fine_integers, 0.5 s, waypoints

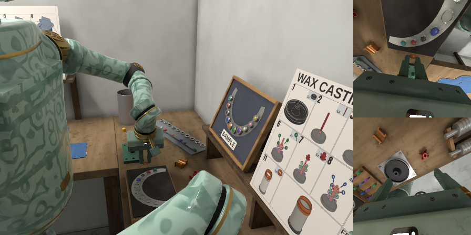R 456 -342 962, 0 0 -100, -8 -100 0, 110. L 327 225 892, -7 33 -94, -98 -20 0, 15. Base. Camera 417 -594 1394, 2 92 -39, 100 -1 1
45587,-34159,96216,31374,-1179,-7,11000,32673,22546,89212,-22422,18354,3889,1503,0,0,0

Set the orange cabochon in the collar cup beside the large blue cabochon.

45589,-34157,96210,31384,-1178,2,11000,30771,13471,88659,-22772,18084,3941,1289,10,13,-3
